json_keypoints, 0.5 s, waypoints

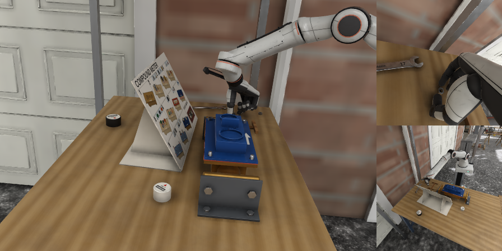R 543 -532 -2, -1 0 -100, -75 -66 1, 12, tips 24 42 155, 25 90 156, 9 61 105, -14 57 94, -30 55 84. Base. Camera 943 734 516, -14 -91 -40, -99 12 6
{"arm": {"points": [543.9, -532.0, 118.3, 555.1, -521.7, -1.8, 530.9, -542.7, -1.6], "thumb": [24.2, 42.4, 154.6], "index": [24.6, 90.0, 156.4], "middle": [8.9, 61.5, 105.5], "ring": [-13.8, 57.2, 94.1], "little": [-30.5, 55.5, 84.4]}, "base": [0.0, 0.0, 0.000]}

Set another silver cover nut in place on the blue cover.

{"arm": {"points": [542.5, -532.7, 118.8, 550.7, -525.2, -1.3, 532.8, -540.5, -1.1], "thumb": [24.2, 48.0, 154.7], "index": [25.3, 83.2, 156.5], "middle": [8.8, 61.3, 105.5], "ring": [-13.8, 57.2, 94.2], "little": [-30.4, 55.6, 84.5]}, "base": [0.3, 0.1, 0.001]}
